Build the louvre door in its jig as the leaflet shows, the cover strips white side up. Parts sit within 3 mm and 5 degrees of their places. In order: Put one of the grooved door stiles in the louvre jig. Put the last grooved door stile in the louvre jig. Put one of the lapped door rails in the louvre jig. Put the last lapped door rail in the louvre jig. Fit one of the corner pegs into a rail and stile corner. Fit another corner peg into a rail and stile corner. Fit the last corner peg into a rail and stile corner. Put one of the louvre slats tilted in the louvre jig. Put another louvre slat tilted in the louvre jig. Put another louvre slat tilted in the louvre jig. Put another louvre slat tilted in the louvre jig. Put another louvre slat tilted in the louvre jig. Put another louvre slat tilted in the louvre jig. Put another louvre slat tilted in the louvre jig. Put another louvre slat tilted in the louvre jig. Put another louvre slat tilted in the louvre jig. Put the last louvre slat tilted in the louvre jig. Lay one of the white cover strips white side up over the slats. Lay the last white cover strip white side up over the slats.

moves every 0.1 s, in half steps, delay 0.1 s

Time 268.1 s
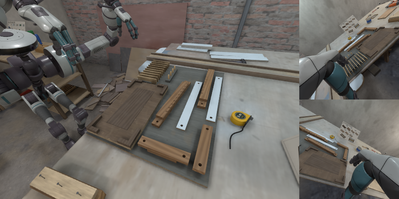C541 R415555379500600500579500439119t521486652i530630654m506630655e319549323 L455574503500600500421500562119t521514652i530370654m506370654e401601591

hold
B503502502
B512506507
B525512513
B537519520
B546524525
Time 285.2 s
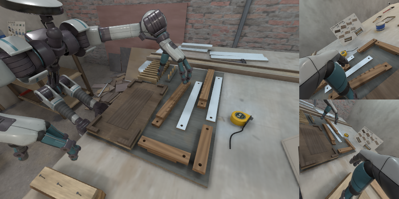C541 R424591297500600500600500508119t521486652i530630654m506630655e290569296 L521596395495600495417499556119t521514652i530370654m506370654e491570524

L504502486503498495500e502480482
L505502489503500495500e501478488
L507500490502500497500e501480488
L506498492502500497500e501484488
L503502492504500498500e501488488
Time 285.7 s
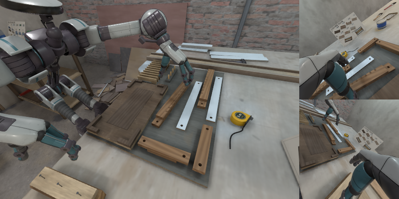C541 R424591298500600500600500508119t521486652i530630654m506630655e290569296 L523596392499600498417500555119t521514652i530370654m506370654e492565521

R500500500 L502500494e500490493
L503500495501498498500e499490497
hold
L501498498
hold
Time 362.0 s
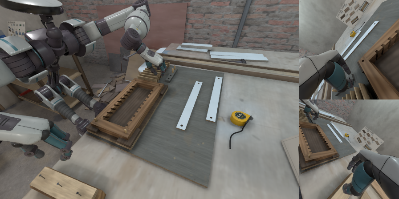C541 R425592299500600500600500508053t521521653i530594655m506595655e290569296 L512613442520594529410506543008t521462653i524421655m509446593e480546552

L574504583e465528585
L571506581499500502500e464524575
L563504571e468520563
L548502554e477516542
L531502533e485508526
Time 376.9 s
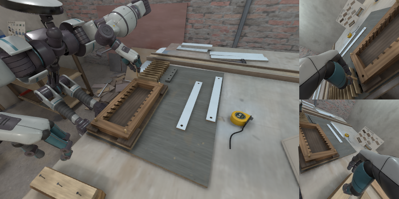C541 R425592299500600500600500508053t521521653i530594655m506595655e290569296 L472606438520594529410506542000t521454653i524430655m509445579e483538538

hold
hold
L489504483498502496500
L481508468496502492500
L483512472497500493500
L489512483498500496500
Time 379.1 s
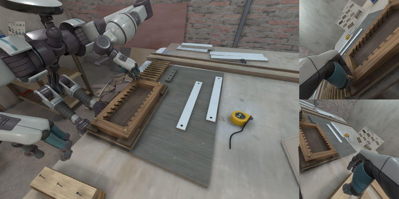C541 R424592299500600500600500508053t521521653i530594655m506595655e290569296 L469616433524594526410511543000t520455652i524427655m509445579e487541528

Lt501507500i500495499m500500501
Lt501509501i499493500m500502504
Lt502510501i499495500m500501509
Lt502509502i499499501m500501507
L498496499m500500503
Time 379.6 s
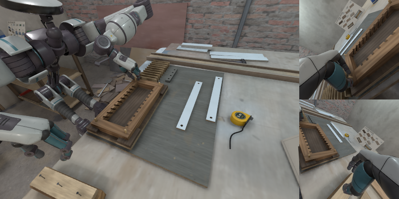C541 R425592299500600500600500508053t521521653i530594655m506595655e290569296 L469616433524594526410511543011t521465653i523421655m509446587e487541528

L496482495t500499500m500500503
L494476494
L494476494m500500503
L498484496t500498500m500500503
L498494499
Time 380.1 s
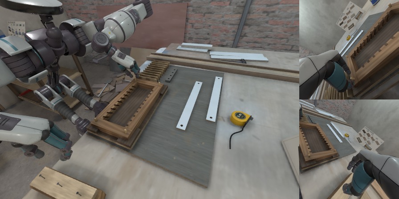C541 R424592299500600500600500508053t521521653i530594655m506595655e290569296 L468611432524593526410511543008t522463653i523422655m509447590e486539527

Lm500499502
Lm500499502
hold
Lt500502500i500497500
Lt499512502i500485502m499499513
Lt499530503i502467503m498488538
Lt500542500i502462500m497453556
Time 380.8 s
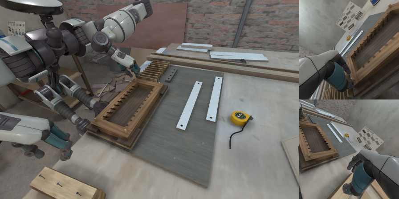C541 R425592299500600500600500508053t521521653i530594655m506595655e290569296 L468611432524593526410511543020t521470655i523412657m508446602e486539527

Lt501536497i506466495m498429544
Lt501523496i505481496m499439520
hold
Lm500490499
hold
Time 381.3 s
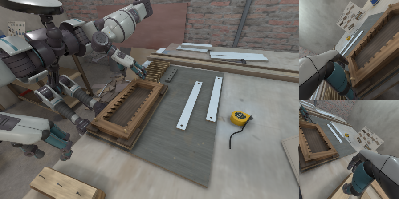C541 R425592299500600500600500508053t521521653i530594655m506595655e290569296 L468611432524593526410511543119t522513652i529371654m505371655e486539527

L502494501500502500500t500494501i500505501m500503500
L505480503499508502500t500490501i500509501m500507500
L507476507498518503500t500488501i500511501m500510500
L509488511497528505500t500489500i501510500m500511500e482506577
L513500513497534508500t500489500i500510500m500511500
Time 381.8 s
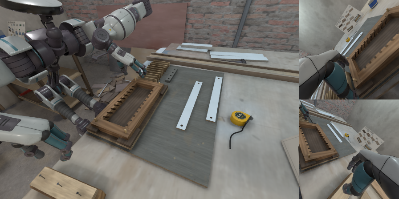C541 R424592299500600500600500508053t521521653i530594655m506595655e290569296 L470608432525594522416510554097t522500653i530384655m505381654e484539537

L514506514496536509500t499489500i500510500m500511500
L516506513496538509500t500489500i500510500m500510500
L516506513494538508500t500489500i500510500m500510500
L516506516493536510500t500490500i500510500m500511500e462536590
L516506516495536511500t500491500i500511500m500511500e460528584
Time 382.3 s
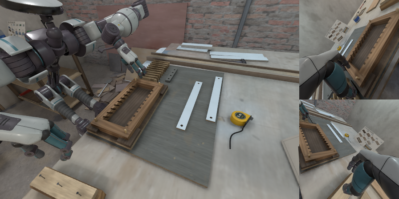C541 R425592299500600500600500508053t521521653i530594655m506595655e290569296 L473609435524596512436506577067t522485653i530398655m505396654e476548561

L516504513494536508500t500491500i500511500m500511500
L516506513494536508500t500491500i500511500m500511500
L516508513495536511500t500491500i500511500m500511500
L516506513495538511500t500491500i500511500m500511500
L517506514494538508500t500490500m500511500
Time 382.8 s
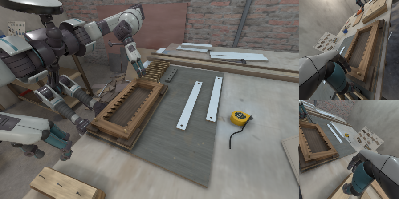C541 R425592299500600500600500508053t521521653i530594655m506595655e290569296 L477611438518598501469505595032t521469653i530418655m505416655e468555577

L517506514494536508500t500489500i500507500m500505500
L517506511496536509500t500496500i500505500m500505500
L517506511496536509500t500496500m500504500e487508516
L517506511496536509500t500498499i500503499m500502499
L517504511496536509500t500493498i500505498m500502499
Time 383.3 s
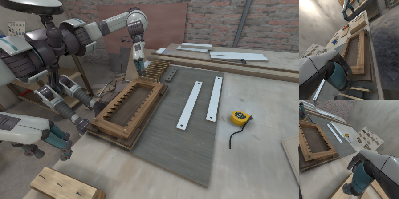C541 R425592299500600500600500508053t521521653i530594655m506595655e290569296 L481612441510599492502508600014t522460653i530426655m505425654e463559583

L517506511498536511500t500499500i500500499m500501500
L517506511498536511500i500498501
L516506508496536509500
L515508510498536511500
L513514509499530509500
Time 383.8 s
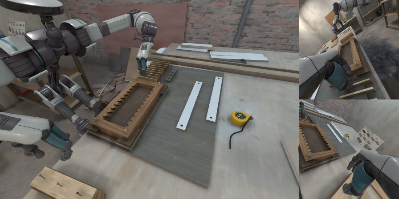C541 R425592299500600500600500508053t521521653i530594655m506595655e290569296 L484613444500599488531512594013t522459653i530425655m506426654e466563581

L508524506499520504500e512506486
L503526502501510503500
L500514500
hold
L500500500500500500500
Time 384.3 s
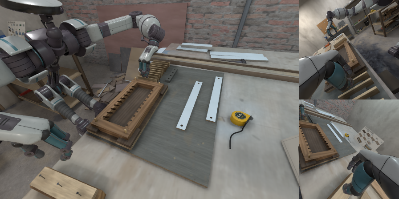C541 R425592299500600500600500508053t521521653i530594655m506595655e290569296 L486618445494599487543514589013t522459653i530425655m506426654e468565578

hold
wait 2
L502514501
L501530503
L501534503499500502500
L502526501
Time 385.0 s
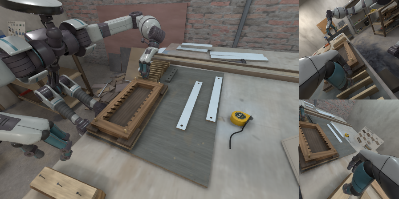C541 R425592299500600500600500508053t521521653i530594655m506595655e290569296 L486622445494599487543514589013t522459653i530425655m506426654e468567579

L500514500
hold
hold
Lt500499500i500503499m500502500
Lt500496500i500507499m500505500
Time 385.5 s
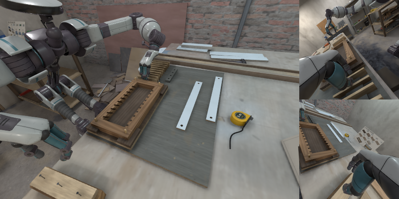C541 R425592299500600500600500508053t521521653i530594655m506595655e290569296 L486624445494599487543514589011t522457653i530426655m506426654e468567579

Li500506500
Lt500496500i500504500m500505500
Lt500501500i500499500m500505500
Lt500497499i500503499m500501499
Lt501487496i500509497m501503498
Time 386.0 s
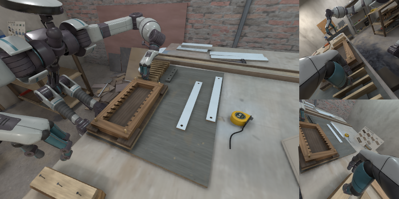C541 R425592299500600500600500508053t521521653i530594655m506595655e290569296 L486624445494599487543515589004t522456653i530431655m505432655e468567579

Lt502478492i500514495m501505497
Lt502477491i499515494m501507497
hold
L500500500i499515494
hold
hold
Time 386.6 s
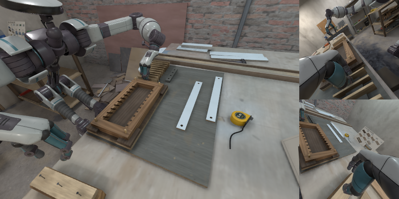C541 R425592299500600500600500508053t521521653i530594655m506595655e290569296 L486624445494599487543515589000t522453653i530432654m506432654e468567579

L502470501
L502436501e498474499
L498412489503500495500
L490406472509500494500
Re500502500 L481426439518500491500e540446433
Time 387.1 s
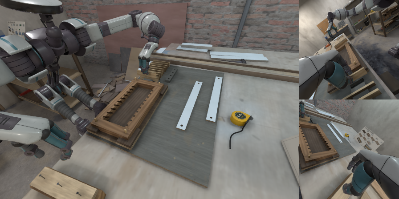C541 R424592299500600500600500508053t521521653i530594655m506595655e290568296 L485608443496599490543511590000t522453653i530432654m506432654e469561576

L472454409523502487500e556430395
L464486392527502485500e558426373
L460504387528500483500
L459512388527500482500
L460516391527502482500e534438342
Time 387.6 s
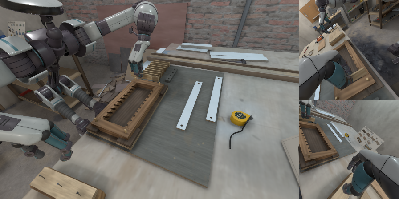C541 R425592299500600500600500508053t521521653i530594655m506595655e290569296 L477603416510598515543483589000t522453653i530432654m506432654e484543542

L461518390527502482500e521438336
L460518387526500483500e508444327
L459520388526500483500e494452325
L461518390526502483500e480456325
L463518393526502483500e467464326
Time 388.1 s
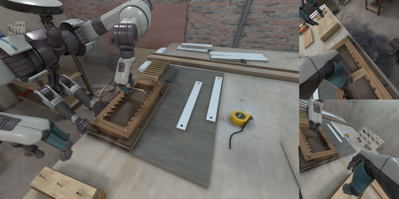C541 R425592299500600500600500508053t521521653i530594655m506595655e290569296 L467608388524589539539455580000t522453653i530432654m506432654e484529495

L464516399524502482500e461480339
L470514420519502486500t503479492m500507496e471508375
L478512442512502489500e485528415
L490506472506500494500
L497502493501500498500
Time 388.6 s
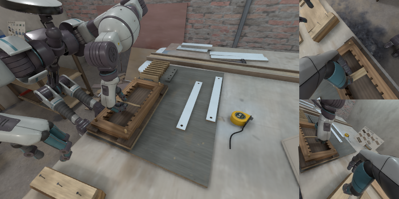C541 R425592299500600500600500508053t521521653i530594655m506595655e290569296 L461611369533578553534438571000t522453653i530432654m506432654e478530465

L502500501
hold
hold
hold
hold
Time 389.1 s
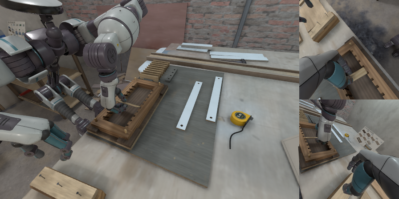C541 R425592299500600500600500508053t521521653i530594655m506595655e290569296 L461611369533579552534439571000t522453653i530432654m506432654e478530465

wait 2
L502502504495500504500
L503504507491498506500
L504506508491498506500
L504508508494498506500
L503510507
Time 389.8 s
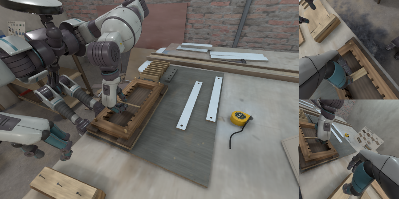C541 R425592299500600500600500508053t521521653i530594655m506595655e290569296 L462612371530583548535444575000t522453653i530432654m506432654e481533470

L501508506499500502500
L497506505
L495504504
L501506506504494505500
L508510506507490507500
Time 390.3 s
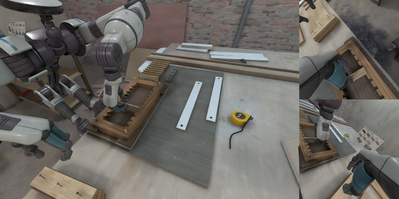C541 R425592299500600500600500508053t521521653i530594655m506595655e290569296 L461614372528583548536445575000t522453653i530432654m506432654e482534471

L512522511508494506500
L511528517506498502500
L512530522e507510512
L512526522t503484494i500512495m500505498e506504516
L507516514t501494498i500504498m500502499
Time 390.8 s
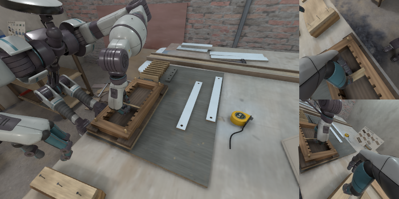C541 R425592299500600500600500508053t521521653i530594655m506595655e290569296 L464620376523581553534442574000t522453653i530432654m506432654e483537473

Lt500501500i499500500m500499500
Li499499500
L500500500m500499500
Lt500501500i500499500
Lt500503500i500497500m500497500
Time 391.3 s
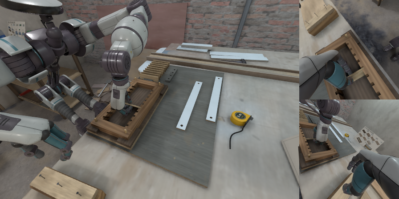C541 R425592299500600500600500508053t521521653i530594655m506595655e290569296 L465621377523582553534442574004t522455653i529430655m506430654e484538474

hold
hold
Li500498500m500499500
Lm500499500
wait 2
L494474484
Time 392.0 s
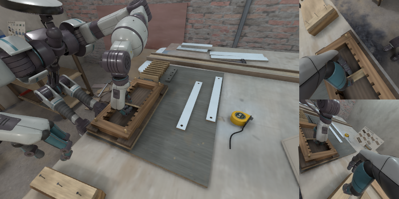C541 R425592299500600500600500508053t521521653i530594655m506595655e290569296 L465621377523582553534442574011t522458653i529426655m506426654e484538474

L490450476
L499446509492500504500
L515458556483500508500e521490601
L533474594479500510500e528500642
L539488610479500510500e525516656
